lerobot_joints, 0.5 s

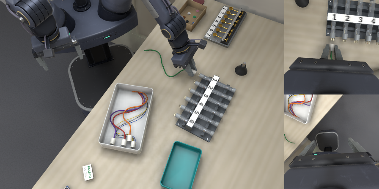R joints -14 19 12 94 -22 78 32, 426 -127 215, 0 0 -100, 0 -100 0, 110. L joints -34 47 -58 105 19 19 14, 528 322 33, 34 26 -90, 62 -79 0, 17. Torso joints 445. Camera 1018 -17 899, -47 12 -87, 35 94 -6
{"right_j1.pos": -13.6, "right_j2.pos": 18.6, "right_j3.pos": 11.7, "right_j4.pos": 93.9, "right_j5.pos": -22.4, "right_j6.pos": 77.7, "right_j7.pos": 31.7, "right_grip.pos": 100, "left_j1.pos": -34.3, "left_j2.pos": 47.2, "left_j3.pos": -58.2, "left_j4.pos": 104.6, "left_j5.pos": 19.3, "left_j6.pos": 19.4, "left_j7.pos": 13.9, "left_grip.pos": 16, "t1.pos": 444.5}

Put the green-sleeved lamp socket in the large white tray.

{"right_j1.pos": -13.6, "right_j2.pos": 18.7, "right_j3.pos": 11.7, "right_j4.pos": 93.8, "right_j5.pos": -22.4, "right_j6.pos": 77.7, "right_j7.pos": 31.7, "right_grip.pos": 100, "left_j1.pos": -48.8, "left_j2.pos": 35.4, "left_j3.pos": -66.2, "left_j4.pos": 110.5, "left_j5.pos": 11.0, "left_j6.pos": 25.0, "left_j7.pos": 9.5, "left_grip.pos": 0, "t1.pos": 444.5}
